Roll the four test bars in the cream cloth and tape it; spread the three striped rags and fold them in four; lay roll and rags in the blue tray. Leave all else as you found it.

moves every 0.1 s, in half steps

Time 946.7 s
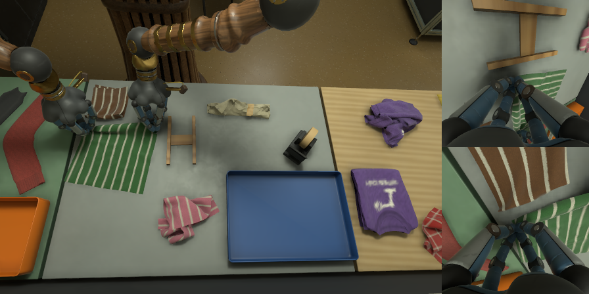C568 R395694341501599489542490410000t500491679i511499678m502510677r492502679e308569365 L456694347501589455571468437000t500508683i509496682m499489684r488501683e539574356

R500506506 L501504507
hold
hold
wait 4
R500500500
hold
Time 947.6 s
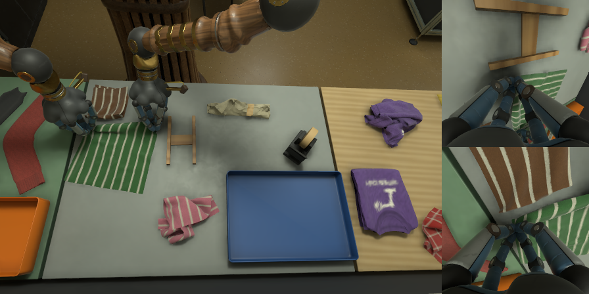C568 R395694342501599489543490410000t500491679i511499678m502510677r492502679e308569365 L456694348500589454571468438000t500508683i509496682m499489684r488501683e539575356

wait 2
Rt500519486i472501479m498474480r528498478 Lt500472483i467504475m501542472r536499474
Rt500497497i495501493m498496493r505498492 Lt500493493i491504489m501517488r511499490
R499498502500498500500t500479500i518501499m498519500r477498499 L501498503t500518497i521504497m501484495r480499498
Rt500471501i527501502m498527503r469499502 Lt500534496i531504499m501470495r477498496
R501496503499498502500t500479501i529501503m499528504r472500503 L500498504t500535497i533503500m501466495r468497498
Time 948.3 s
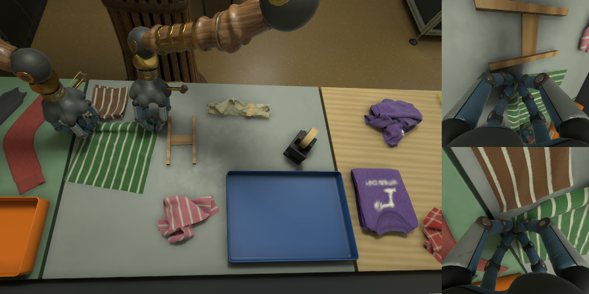C568 R395694342501599490543490410031t500473678i524500677m501524676r476500677e308569365 L456694348500589454571468438025t500524680i523500678m499480679r477501679e539574356

R503496503499496502500t500485500i519500502m499519502r482500502 Lt500519498i520500500m501477499r480499499
Rm500509501 Lt500505500i508500500m500491500r490500500
R500496504500498500500i503500501 L500498504t500499501i502500501m500499501r498500501
R498488504500496500500 L501490507503500499500
R498478504502496501500 L502482510506500500500m500500501
